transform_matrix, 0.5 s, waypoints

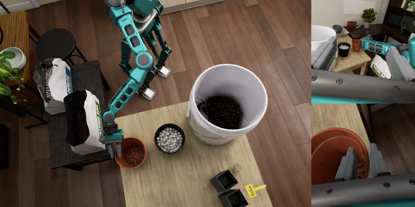R 377 -780 142, 48 -59 -65, -81 -58 -7, 26. L 260 98 618, 19 -98 -7, -98 -19 -3, 94. Camera 691 -786 1257, -24 27 -93, 84 54 -6
right matrix: 0.336 -0.811 0.478 0.377 -0.563 -0.580 -0.589 -0.780 0.755 -0.071 -0.652 0.142; gripper: 0.026
left matrix: -0.014 -0.982 0.190 0.260 -0.074 -0.189 -0.979 0.098 0.997 -0.028 -0.070 0.618; gripper: 0.094

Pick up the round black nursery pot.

right matrix: 0.402 -0.734 0.547 0.398 -0.532 -0.674 -0.513 -0.720 0.745 -0.085 -0.662 0.202
